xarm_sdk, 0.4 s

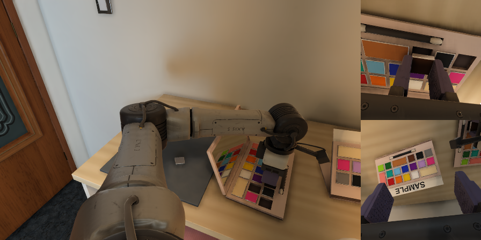R 515 -51 1088, 0 0 -100, 0 100 0, 94. L 503 145 824, 0 1 -100, -100 7 0, 29. Base. Camera 11 182 1290, 76 36 -54, 41 -91 -3
right.set_servo_cartesian([515.2, -51.5, 1087.8, -180.0, 0.0, 180.0])
right.set_gripper_position(850)
left.set_servo_cartesian([503.4, 144.8, 824.0, 179.9, 0.5, -94.3])
left.set_gripper_position(261)
base.move(0.0, 0.0, 0.0)

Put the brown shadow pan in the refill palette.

right.set_servo_cartesian([515.3, -51.4, 1087.8, -180.0, 0.0, 180.0])
left.set_servo_cartesian([503.6, 144.5, 817.2, 179.9, 0.5, -94.4])
left.set_gripper_position(3)
base.move(-0.1, 0.0, 0.0)
